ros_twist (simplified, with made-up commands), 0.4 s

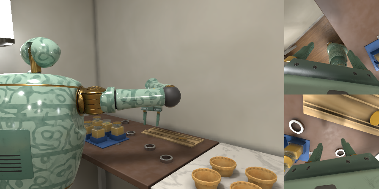R 414 -459 97, -8 7 -99, -19 -98 -5, 60. L 481 236 154, 0 -1 -100, 0 -100 1, 110. Base. Camera -772 -491 435, 99 7 -14, 6 -100 -2

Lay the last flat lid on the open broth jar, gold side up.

right_twist: {linear: {x: -0.007, y: -0.227, z: -0.055}, angular: {x: 0.00, y: 0.13, z: -0.65}}
right_gripper: {position: 0.060}
left_twist: {linear: {x: 0.000, y: 0.000, z: 0.000}, angular: {x: 0.00, y: 0.00, z: 0.00}}
left_gripper: {position: 0.110}
cmd_vel: {linear: {x: 0.000, y: 0.000}, angular: {z: 0.000}}
